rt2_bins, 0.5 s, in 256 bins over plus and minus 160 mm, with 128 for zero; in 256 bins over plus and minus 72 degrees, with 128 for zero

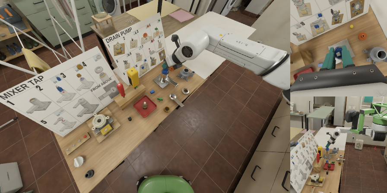R 930 68 144, 43 23 -87, 46 -89 0, 22. Base. Head 0 63. Camera 506 195 573, 45 0 -89, 0 -100 0

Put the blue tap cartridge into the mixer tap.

0 128 128 118 128 128 128 255 128 128 128 128 128
